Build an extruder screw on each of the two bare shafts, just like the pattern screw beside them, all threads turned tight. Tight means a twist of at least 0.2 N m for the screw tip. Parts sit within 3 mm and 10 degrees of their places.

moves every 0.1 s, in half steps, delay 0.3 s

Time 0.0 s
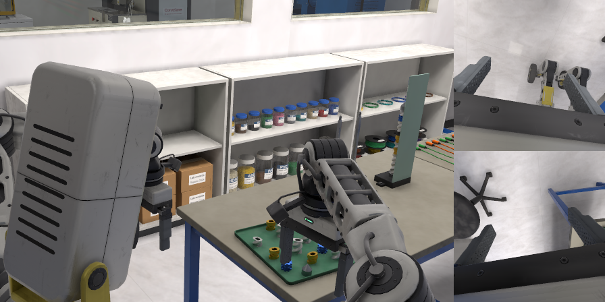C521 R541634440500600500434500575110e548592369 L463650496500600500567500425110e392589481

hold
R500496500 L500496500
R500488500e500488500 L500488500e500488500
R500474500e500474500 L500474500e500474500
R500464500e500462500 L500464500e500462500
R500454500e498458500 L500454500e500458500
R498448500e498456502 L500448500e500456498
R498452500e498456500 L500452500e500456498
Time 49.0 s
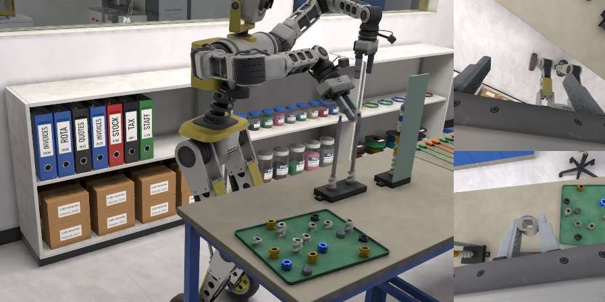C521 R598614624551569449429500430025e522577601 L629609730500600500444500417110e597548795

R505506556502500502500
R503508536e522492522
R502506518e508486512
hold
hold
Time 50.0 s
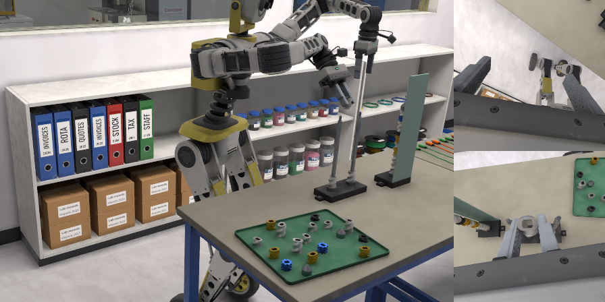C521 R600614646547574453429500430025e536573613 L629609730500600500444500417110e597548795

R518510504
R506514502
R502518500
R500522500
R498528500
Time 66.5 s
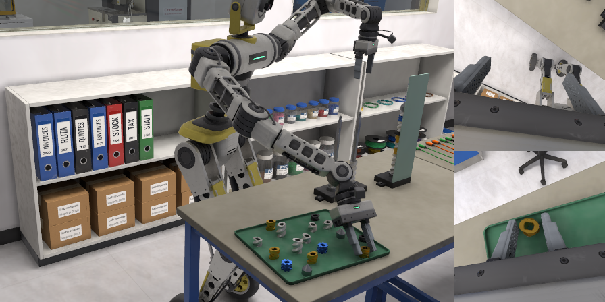C521 R597685544528574439409500458036e520616604 L629609730500600500444500417110e597549795

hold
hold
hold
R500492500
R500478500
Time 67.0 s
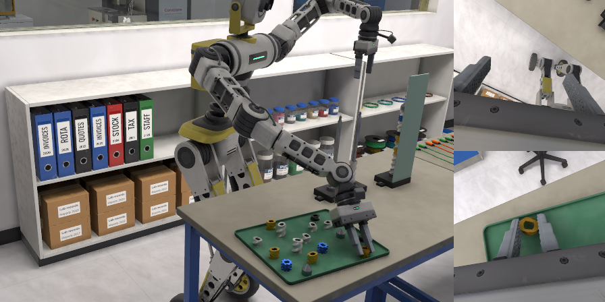C521 R597685544528574439409500458025e520616604 L629609730500600500444500417110e597549795

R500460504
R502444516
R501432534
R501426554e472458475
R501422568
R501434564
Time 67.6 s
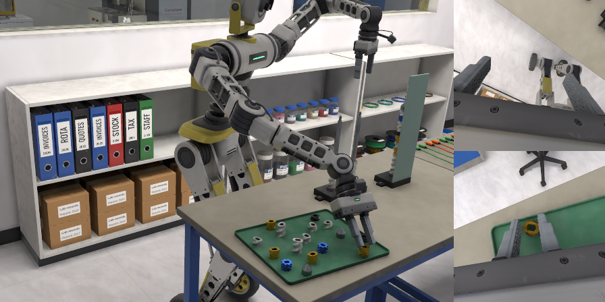C521 R597675546528574439409500458026e515610599 L629609730500600500444500417110e597549795

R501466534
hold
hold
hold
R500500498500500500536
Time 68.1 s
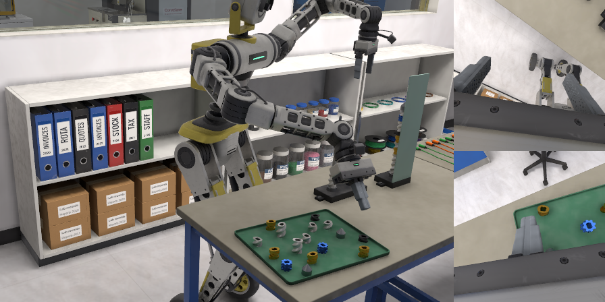C521 R597660559528574439409500458000e511604596 L629609730500600500444500417110e597549795

R500508488
R500516474500502500500
R497524458500506500500
R497528448500508500500
R497534452500506500500
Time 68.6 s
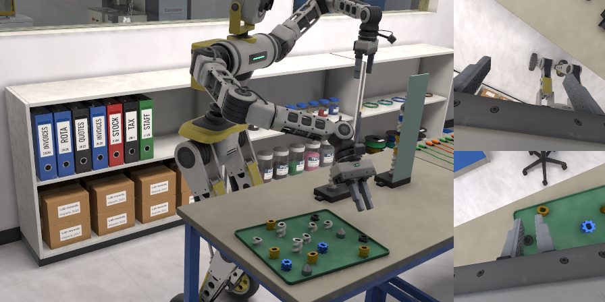C521 R597662557528574439409500458036e512605596 L629609730500600500444500417110e597549795

R497538462500506500500
R500532476
R500524488
R500512494
hold
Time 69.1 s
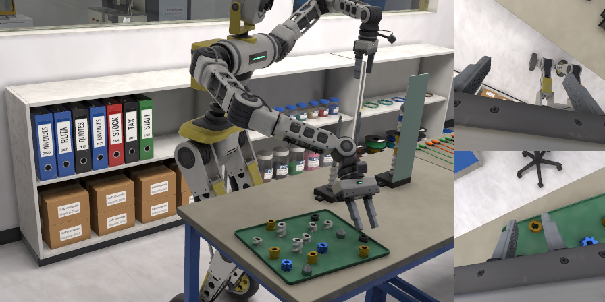C521 R596670546524574438407500464036e517609600 L629609730500600500444500417110e597549795

hold
R500500500500502500500
hold
hold
R500522500
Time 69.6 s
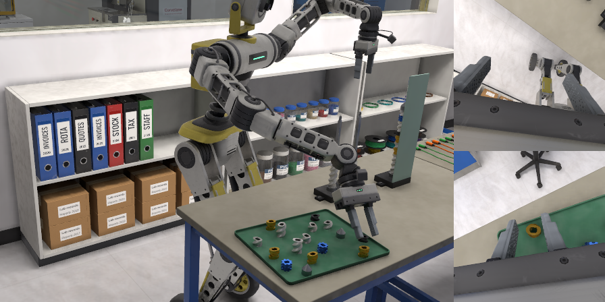C521 R596673545524574438407500464036e518610600 L629609730500600500444500417110e597549795

R500542500
R500552500
R500546500
R498536502
R500520500
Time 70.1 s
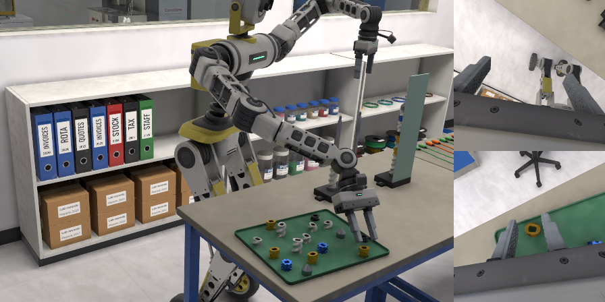C521 R596677545524574437406500465036e519612602 L629609730500600500444500417110e597549795

R500510500
hold
hold
R500498500500500500464
hold
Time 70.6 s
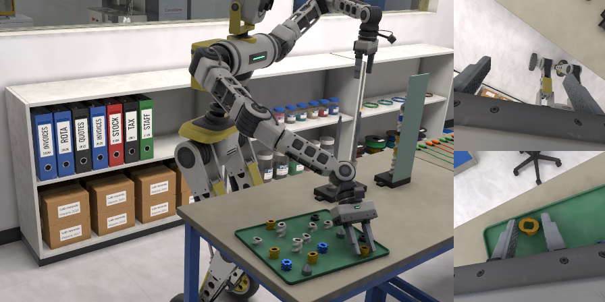C521 R596685545524574437407500465036e522617605 L629609730500600500444500417110e597549795

hold
hold
R500498500
R500486500
R500470500
R500452510
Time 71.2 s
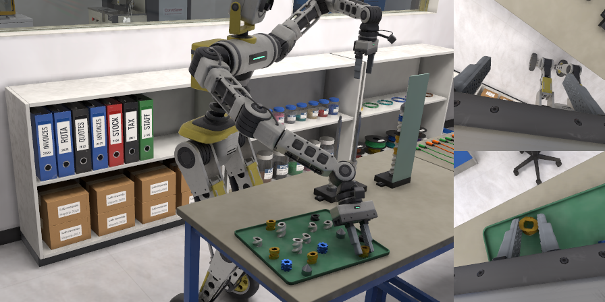C521 R596685545524574437407500465025e522616605 L629609730500600500444500417110e597549795

R500438524
R501426544
R501422562
R501422574
R503424576e486460486
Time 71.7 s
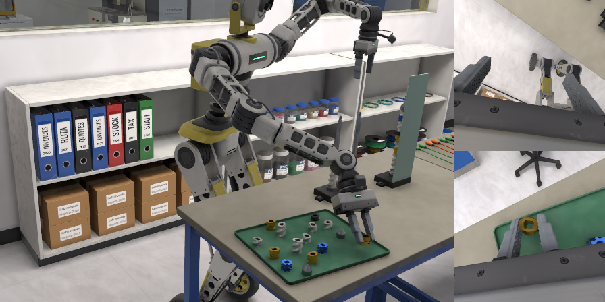C521 R596673548524574437407500464025e516610599 L629609730500600500444500417110e597549795

R503424578
R502426580
R502426582500496500500
R504428584500490500500
R504430584500486502500
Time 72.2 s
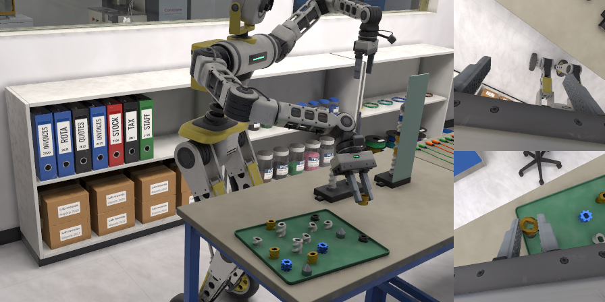C521 R597652568524574437407500464025e513600596 L629609730500600500444500417110e597549795

R506432586502482502500
R506434590502478500500
R504436592500476500500
R504440594500476500500
R506444596500476502500e522468510
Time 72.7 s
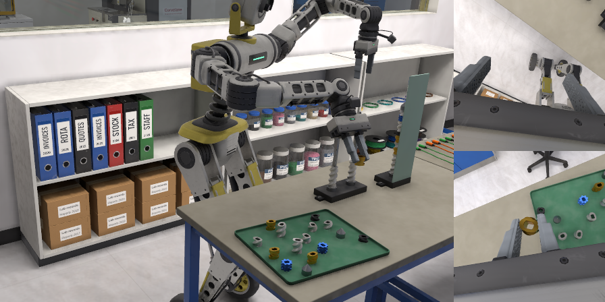C521 R598633591531574441412500453025e514593596 L629609730500600500444500417110e597549795

R506448600500474502500e530468515
R504454602500476500500e532472517
R504464604502476500500
R504472604500478500500
R504488594500482500500
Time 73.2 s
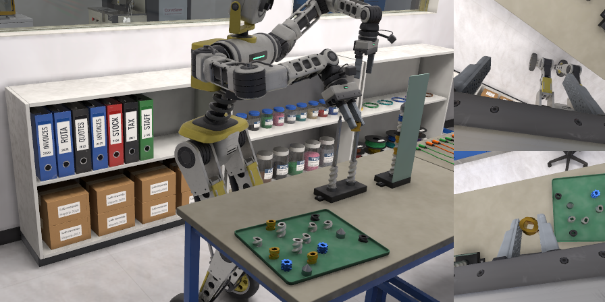C521 R599619614543574448423500436025e519587598 L629609730500600500444500417110e597549795

R504498580500486500500
R503506558
R503508538500496500500
R500506520
R498502506502498500500
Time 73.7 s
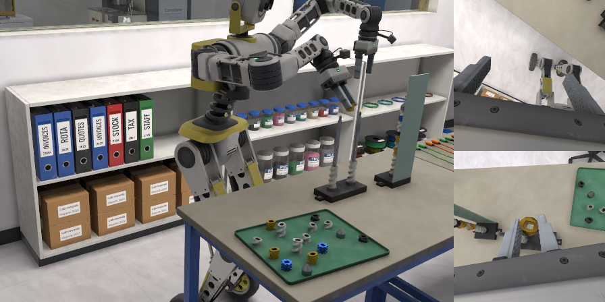C521 R599613640552574457436500423025e530583605 L629609730500600500444500417110e597549795

hold
hold
R532500511500490500500
R558500523498482500500
R556502523498482500500
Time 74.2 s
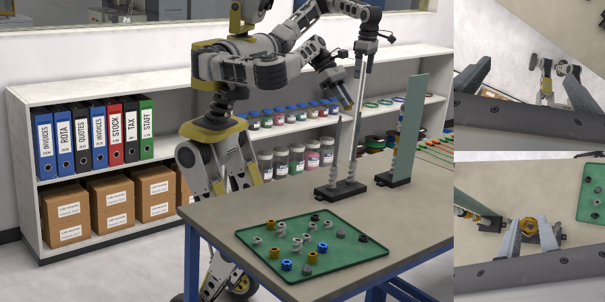C521 R599614645553574459438500422025e533583607 L629609730500600500444500417110e597549795

R538506515500488500500
R518510506
R506512502500498498500
R500516502
R500522500
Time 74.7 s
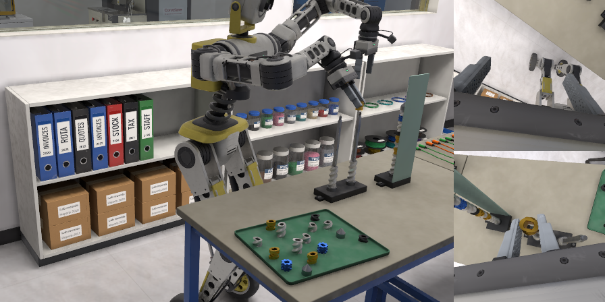C521 R610615649556575464447499415025e537584611 L629609730500600500444500417110e597549795

R500528500
R500534500
R500548500
R500564500
R500580500
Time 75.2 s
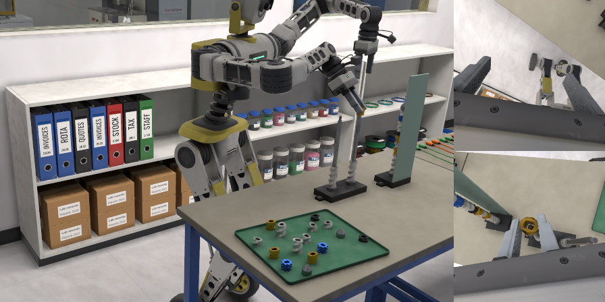C521 R611621650557574465448500415025e537588611 L629609730500600500444500417110e597549795

R500592500e496540498
R500598500
R500594500
R500578500
R500558500
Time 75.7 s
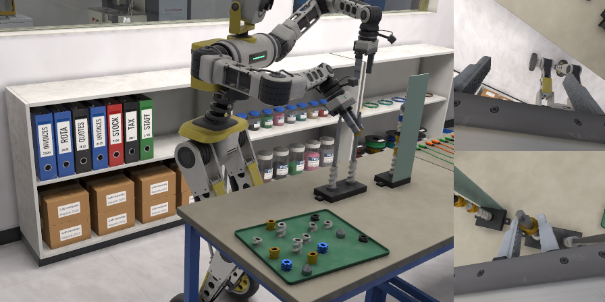C521 R611642650557574465448500415025e537599611 L629609730500600500444500417110e597549795

R498538498
R498522500
R500510500
hold
hold
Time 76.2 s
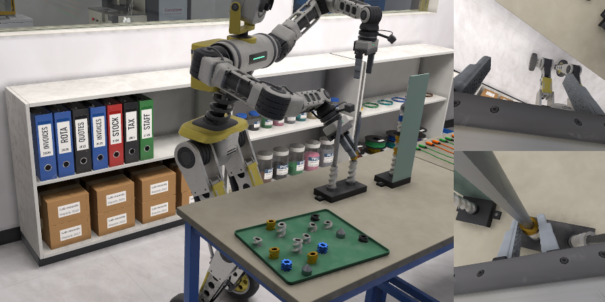C521 R611658649557574465448500415025e536606612 L629609730500600500444500417110e597549795

R500502500500500502511
hold
hold
hold
R492492504
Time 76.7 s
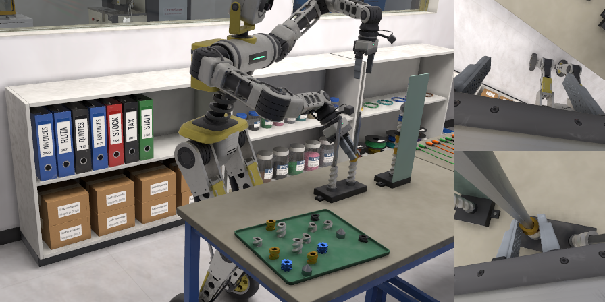C521 R611659650557574465448500415036e536607612 L629609730500600500444500417110e597549795

R478482512
R458474513
R436472507500502498500
R420476490500506500500e465484465
R409484468500508502500
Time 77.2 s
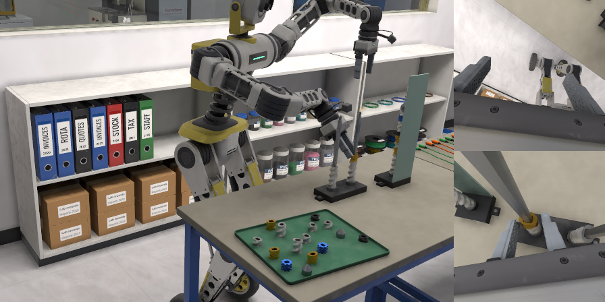C521 R606656651557574465448500415036e535606611 L629609730500600500444500417110e597549795

R407494450504510508500
R409502434510512516500
R418506422516512522500
R428510415518512526500e393478454
R440512409518514526500e397474464
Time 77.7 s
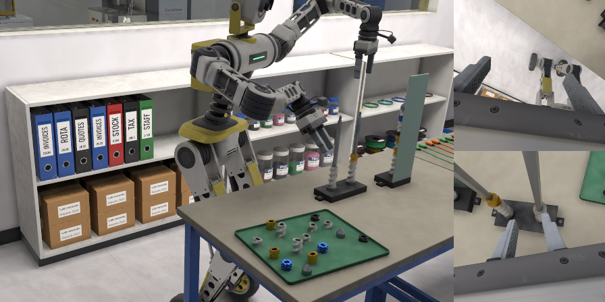C521 R583652642551578464442500419036e519603599 L629609730500600500444500417110e597549795

R450514403518514524500e404476476
R460516399518514520500
R470516397514514516500
R476518396510514512500
R482518394506514506500
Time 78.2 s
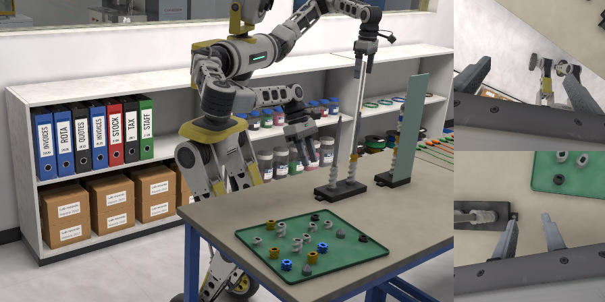C521 R568655620530591473433500425036e497598591 L629608730500600500444500417110e597549795

R488520392500514500500
R492522390494514496500
R498520390490514492500
R500520390484514488500e486500500
R502520388480514484500
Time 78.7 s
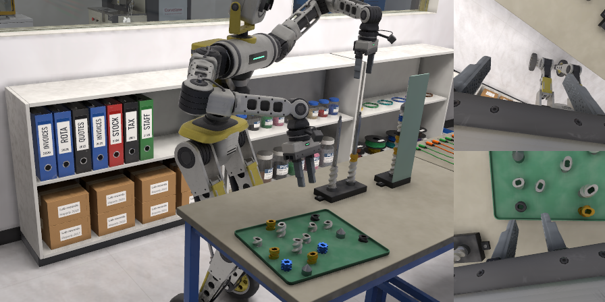C521 R563661588521594475423500436036e481598591 L629609730500600500444500417110e597549795

R504520386476514482500
R504522388472512483500
R504524390472510483500
R500524400476508484500
R496522414482508488500
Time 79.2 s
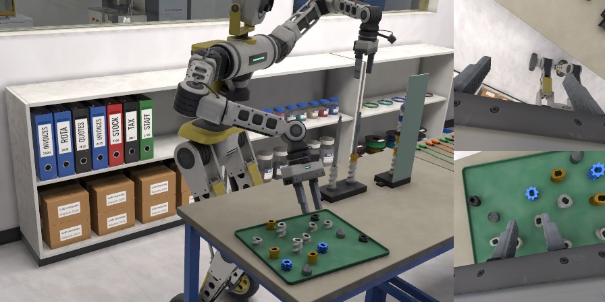C521 R563666560528586457416500445036e479599591 L629609730500600500444500417110e596550795

R493516434488506492500
R493512454
R496508474498502498500
R498504490500502500500
hold
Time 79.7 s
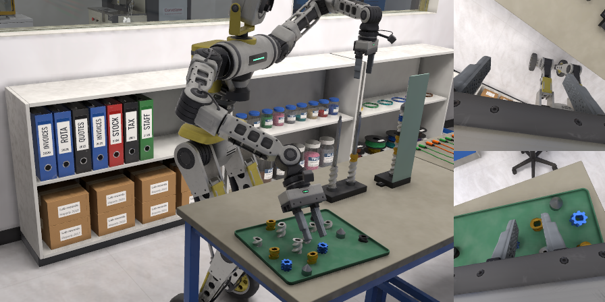C521 R562672536533574442413500451036e481604591 L629609730500600500444500417110e596550795

hold
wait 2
R502520500
R502542500e516510504
R500552500
R500548500
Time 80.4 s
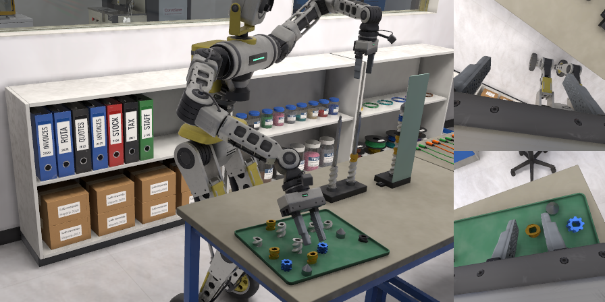C521 R561673535532574441412500452036e482605591 L629609730500600500444500417110e597550795

R500536500
R500520500
hold
R498502500
hold
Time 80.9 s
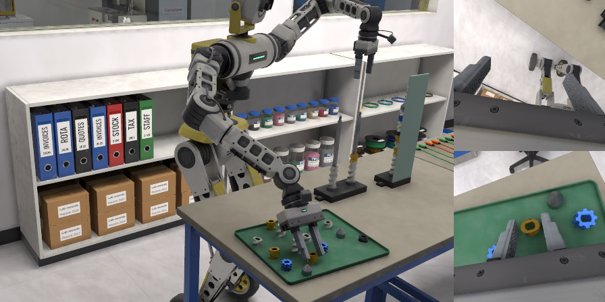C521 R562684535532574441412500452036e486609593 L629609730500600500444500417110e597549795

R500500500500500500464
R500500500
hold
hold
R500492500
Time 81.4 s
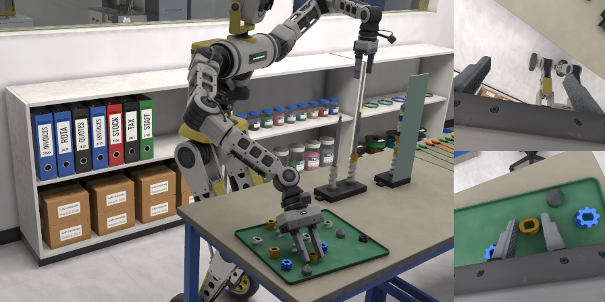C521 R561685535532574441412500452025e486609593 L629609730500600500444500417110e597549795

R500480500
R504460504
R512444512
R524432526500496500500
R541426543500488500500
R551424555500478500500
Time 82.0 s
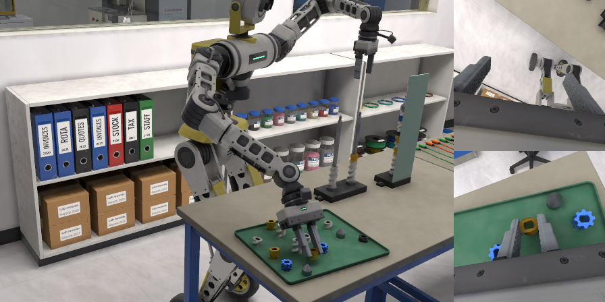C521 R562679536532574441413500452025e484606592 L629609730500600500444500417110e597549795

R551426559500470500500e494470496
R547432559500464500500e492468496
R541438559500462500500
R535444559502462500500
R531446557502462500500
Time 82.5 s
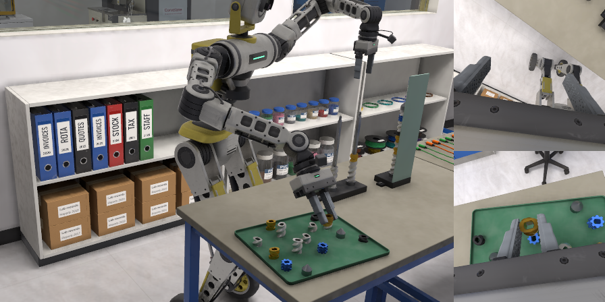C521 R572661547541574447421500439025e482600591 L629609730500600500444500417110e597549795

R527450557500462500500
R525450558500462500500
R521452558500462500500
R519454558500462500500
R519458558500462500500
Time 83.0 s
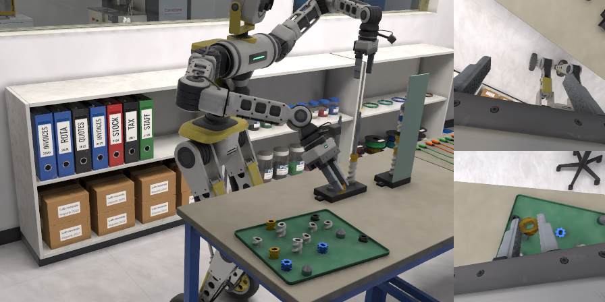C521 R582645564558574466450500413025e479594591 L629609730500600500444500417110e597549795

R517458560500462500500
R515458562502462500500
R513458564502462500500e508486498
R511462566500462500500e508484500 Le500496500
R511462568500462500500
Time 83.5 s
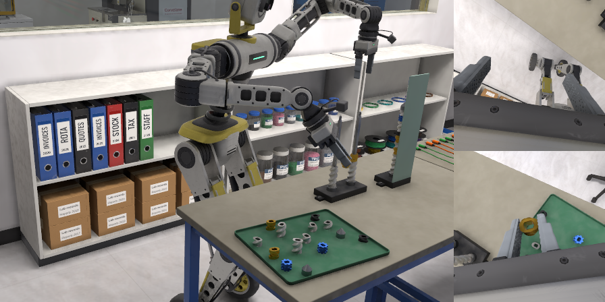C521 R587633580566574488483500401025e479591590 L629609730500600500444500417110e597549795

R509462570500462500500
R509460574500462500500
R508464580500462500500
R508466586500464500500
R508472586500466500500
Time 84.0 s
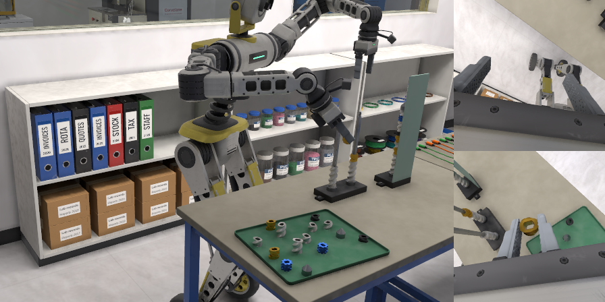C521 R590622599566574512519500402025e483588590 L629609730500600500444500417110e597548795

R508480582502470500500
R507488568502476500500
R507496550500484500500
R507500530500492500500
hold
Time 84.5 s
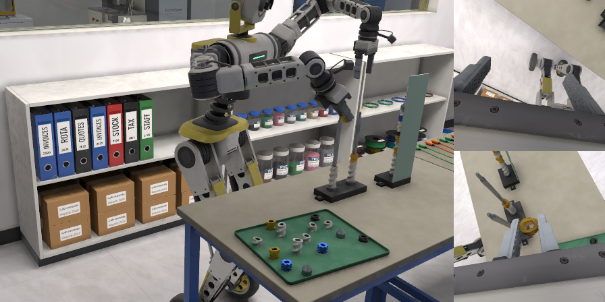C521 R592615619559574531546500411025e489587590 L629609730500600500444500417110e597548795

hold
hold
hold
R499500532e506488502
R499502562
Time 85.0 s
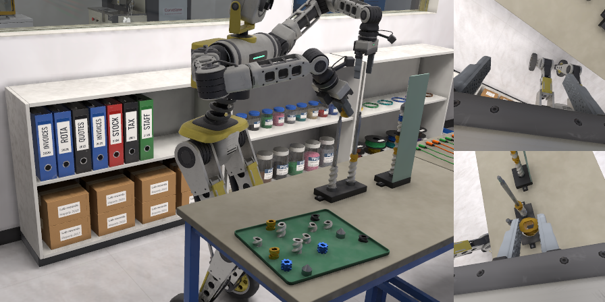C521 R593614626557574535553500415025e493587591 L629609730500600500444500417110e597548795

R499504560
R499508540
R498512520
R498514506
R498518500
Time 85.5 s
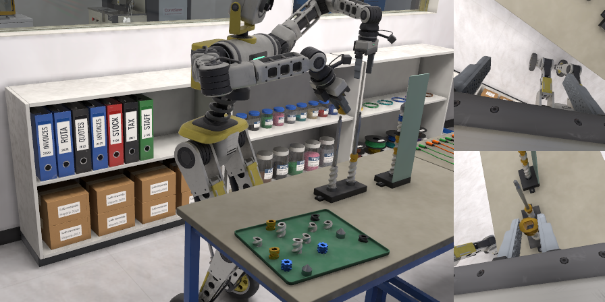C521 R593615637557575535552500415025e495585591 L629609730500600500444500417110e597549795

R500522498
R502528500
R500534500
R500548500
R500562498
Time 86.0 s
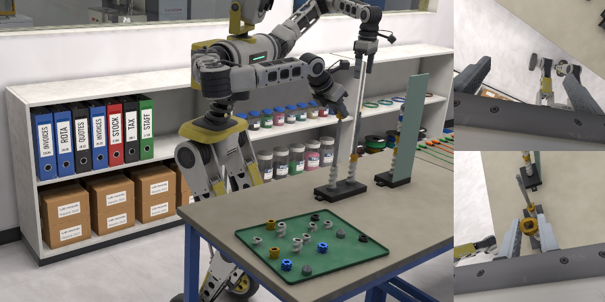C521 R593620638557574535553500415025e495587591 L629609730500600500444500417110e597549795

R500580500
R500592500
R500598500e502532502
R500594498
R500578500
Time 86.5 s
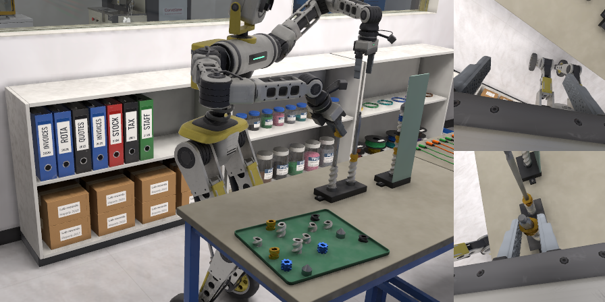C521 R593639638557574535553500415025e495595591 L629609730500600500444500417110e597549795

R500560500
R500538500
R500520500
hold
R500502500
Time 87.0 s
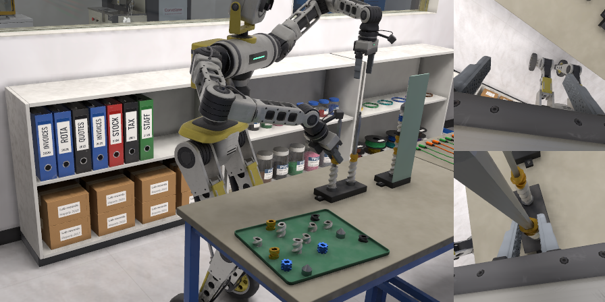C521 R593658638557574535553500415025e496601592 L629609730500600500444500417110e597549795

hold
hold
R500500500500500500511
hold
hold
hold
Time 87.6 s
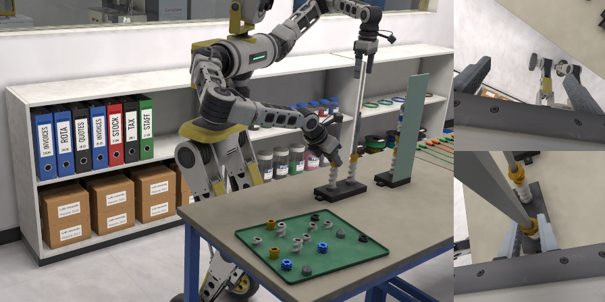C521 R593659638557574535553500415036e496603592 L629609730500600500444500417110e597549795

R492494494
R480484486
R469474473500504500500
R465470455500510500500
R471478439500520500500
R483496428500528500500
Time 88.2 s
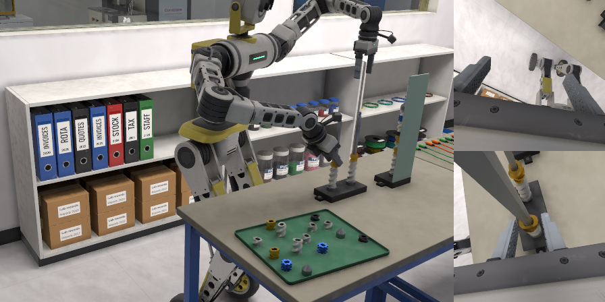C521 R590657636557574535552500415036e491601591 L629609730500600500444500417110e597549795

R493508428500534500500
R495516432500536500500
R495518438500534500500e482496500
R495520440500534500500
R495520442500536500500
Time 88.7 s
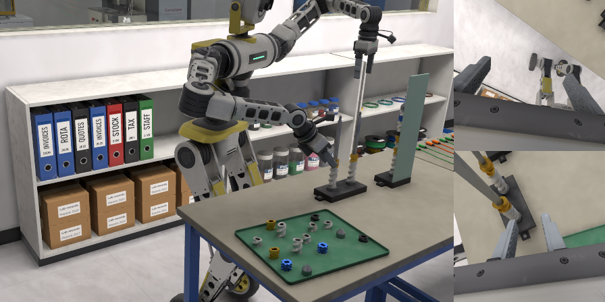C521 R585655619564574521531500405036e480599591 L629609730500600500444500417110e597549795

R495524446500536500500
R495524446500536500500
R495526444500536500500
R495530442498534500500
R495532442498534500500
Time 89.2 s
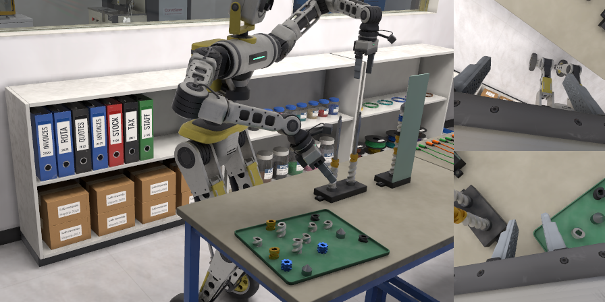C521 R583661603567574499499500400036e478601591 L629609730500600500444500417110e597549795

R493532444500534500500
R491530448500530500500
R491528456500522500500
R493524466500516500500
R496514478500510500500
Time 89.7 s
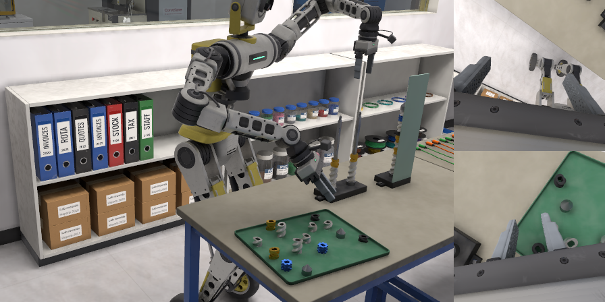C521 R582669588563574478467500405036e479606592 L629609730500600500444500417110e597549795

R498506490
hold
hold
R500520502e506502500
R500542502
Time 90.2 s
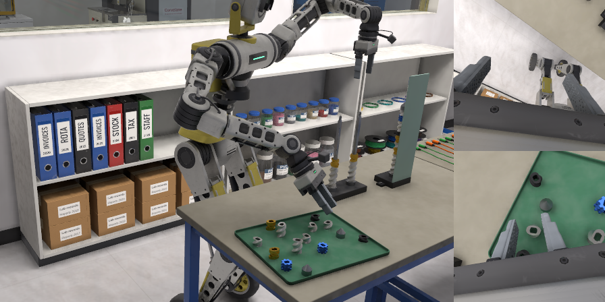C521 R580673581561574472458500409036e479608592 L629609730500600500444500417110e597549795

R500550500
R500548500
R500534500
R500522502
hold
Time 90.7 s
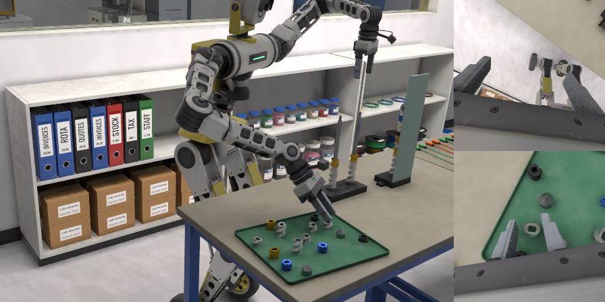C521 R580681581561574472458500409036e482611593 L629609730500600500444500417110e597549795

R500502500
hold
R500500498500500500464
hold
R500500500
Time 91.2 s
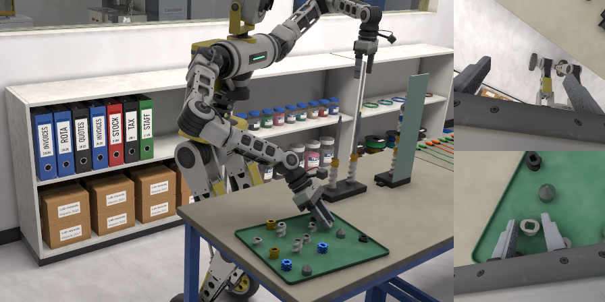C521 R580685582561574472458500409036e482613594 L629609730500600500444500417110e597549795

hold
R500492500
R500480500
R502464502
R506448508
R518430512e504470492
